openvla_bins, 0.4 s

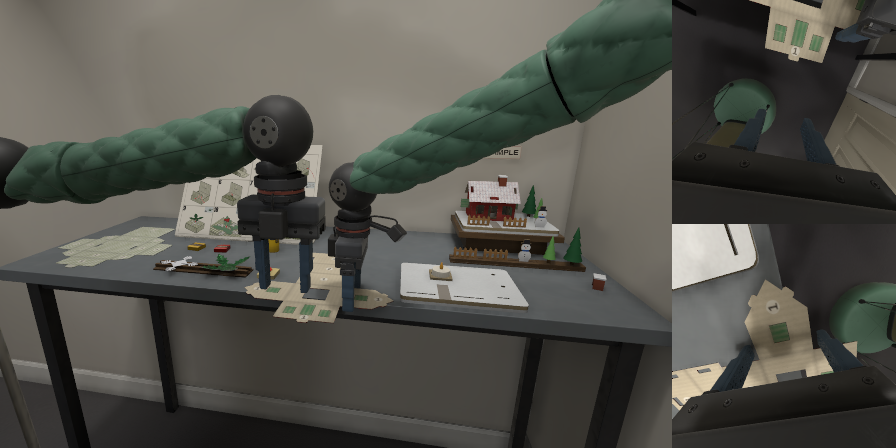R 31 134 698, 0 96 28, -19 27 -94, 88. L -73 82 515, 0 96 27, 98 5 -18, 50. Base. Camera 334, 0 -96 -28

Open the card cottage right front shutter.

116 111 150 128 128 128 205 133 126 151 130 128 129 115 128 128 128
